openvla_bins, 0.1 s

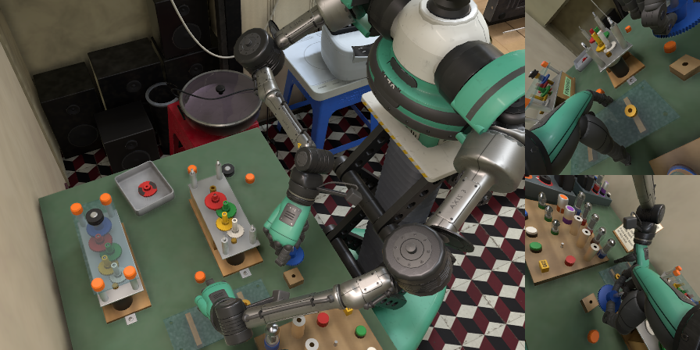R 59 170 1135, 1 65 76, -55 64 -54, 8, tips 18 30 106, 18 62 108, 6 45 63, -10 43 56, -22 42 51. L -78 299 1132, 1 63 78, 42 70 -58, 96, tips 15 12 123, 24 -105 124, 6 -106 125, -10 -40 66, -21 -39 60. Base. Camera 1085, 0 -63 -77

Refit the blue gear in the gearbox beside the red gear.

120 113 123 128 130 130 0 128 128 128 128 128 128 128 128 128 128 128 128 128 128 128 128 128 128 128 128 128 255 128 128 128 128 128 128 128 128 128 128 128 128 128 128 128 128 128 128
